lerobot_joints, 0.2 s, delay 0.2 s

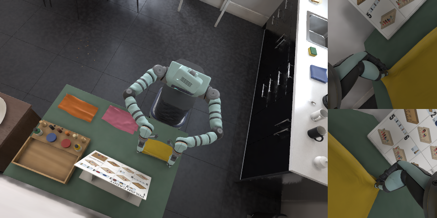R joints 111 50 -67 78 88 -90 82, 743 -111 823, 1 0 -100, 100 0 1, 0, tips 13 28 105, 17 37 104, 4 38 105. L joints 112 49 -68 78 88 -90 84, 743 105 826, 2 0 -100, -100 -1 -2, 0, tips 13 -37 103, 19 -46 105, 3 -45 104. Torso joints 49. Base. Camera 1077 -87 2214, -45 1 -89, -35 92 19
{"right_j1.pos": 110.8, "right_j2.pos": 49.7, "right_j3.pos": -66.5, "right_j4.pos": 78.4, "right_j5.pos": 88.3, "right_j6.pos": -89.9, "right_j7.pos": 81.7, "right_grip.pos": 0, "right_thumb_x.pos": 13.3, "right_thumb_y.pos": 27.6, "right_thumb_z.pos": 104.6, "right_index_x.pos": 17.4, "right_index_y.pos": 37.3, "right_index_z.pos": 103.8, "right_middle_x.pos": 4.0, "right_middle_y.pos": 37.8, "right_middle_z.pos": 104.9, "left_j1.pos": 111.9, "left_j2.pos": 49.0, "left_j3.pos": -67.8, "left_j4.pos": 78.4, "left_j5.pos": 87.7, "left_j6.pos": -90.1, "left_j7.pos": 83.9, "left_grip.pos": 0, "left_thumb_x.pos": 12.6, "left_thumb_y.pos": -37.0, "left_thumb_z.pos": 103.1, "left_index_x.pos": 18.6, "left_index_y.pos": -45.7, "left_index_z.pos": 105.4, "left_middle_x.pos": 3.1, "left_middle_y.pos": -45.3, "left_middle_z.pos": 103.6, "t1.pos": 48.5, "forward.pos": 0.0, "left.pos": 0.0, "turn_left.pos": 0.0}

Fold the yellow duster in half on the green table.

{"right_j1.pos": 110.6, "right_j2.pos": 49.5, "right_j3.pos": -66.6, "right_j4.pos": 78.0, "right_j5.pos": 87.8, "right_j6.pos": -89.5, "right_j7.pos": 81.4, "right_grip.pos": 0, "right_thumb_x.pos": 15.9, "right_thumb_y.pos": 55.2, "right_thumb_z.pos": 92.2, "right_index_x.pos": 15.1, "right_index_y.pos": 21.3, "right_index_z.pos": 94.8, "right_middle_x.pos": 4.4, "right_middle_y.pos": 30.4, "right_middle_z.pos": 100.5, "left_j1.pos": 111.7, "left_j2.pos": 48.9, "left_j3.pos": -67.8, "left_j4.pos": 78.2, "left_j5.pos": 87.2, "left_j6.pos": -89.7, "left_j7.pos": 83.8, "left_grip.pos": 0, "left_thumb_x.pos": 15.7, "left_thumb_y.pos": -58.7, "left_thumb_z.pos": 91.9, "left_index_x.pos": 16.2, "left_index_y.pos": -28.0, "left_index_z.pos": 96.8, "left_middle_x.pos": 3.8, "left_middle_y.pos": -40.2, "left_middle_z.pos": 101.1, "t1.pos": 48.6, "forward.pos": 0.0, "left.pos": 0.2, "turn_left.pos": 0.0}
